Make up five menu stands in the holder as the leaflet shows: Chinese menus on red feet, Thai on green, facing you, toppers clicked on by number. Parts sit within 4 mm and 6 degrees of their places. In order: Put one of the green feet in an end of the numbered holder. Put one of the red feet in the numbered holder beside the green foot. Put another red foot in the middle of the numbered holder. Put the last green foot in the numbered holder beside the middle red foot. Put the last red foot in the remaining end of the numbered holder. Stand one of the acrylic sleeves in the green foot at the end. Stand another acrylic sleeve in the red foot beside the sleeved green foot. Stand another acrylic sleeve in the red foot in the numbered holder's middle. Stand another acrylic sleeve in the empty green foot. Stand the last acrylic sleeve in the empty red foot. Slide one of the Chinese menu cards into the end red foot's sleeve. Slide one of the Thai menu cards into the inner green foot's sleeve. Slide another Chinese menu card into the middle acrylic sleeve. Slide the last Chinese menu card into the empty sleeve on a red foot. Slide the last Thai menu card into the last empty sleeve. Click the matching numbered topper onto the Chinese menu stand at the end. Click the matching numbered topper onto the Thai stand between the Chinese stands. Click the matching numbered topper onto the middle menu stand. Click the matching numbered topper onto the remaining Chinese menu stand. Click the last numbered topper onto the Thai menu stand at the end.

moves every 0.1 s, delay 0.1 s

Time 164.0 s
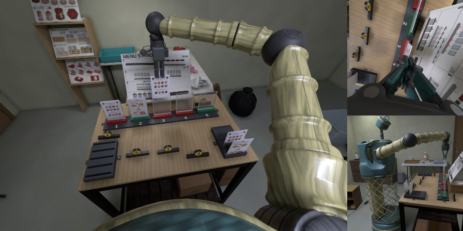C544 R483595428500600500484500599001e589544373 E481544

R499506500
R500515500
R500529499
R500540499
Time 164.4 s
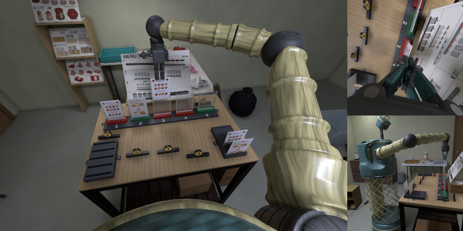C544 R483598428500600500484500599001e589545373 E481544

R500547500e502521504
R499547500e502523504
R499541499e500520504
R500530499
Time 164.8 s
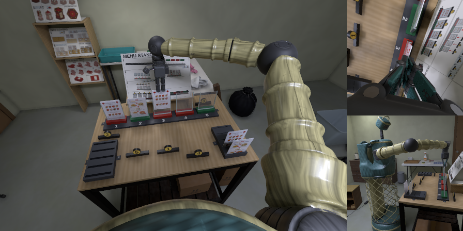C544 R483620428500600500484500599001e590553375 E481544

R500519499
R500510499
R499504500
hold
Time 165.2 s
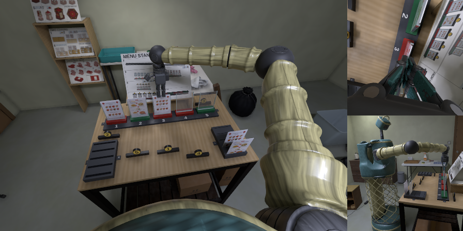C544 R483627428500600500484500599001e590558376 E481544

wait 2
R500499499
R500499499500500500510
R500499500500500500508
hold
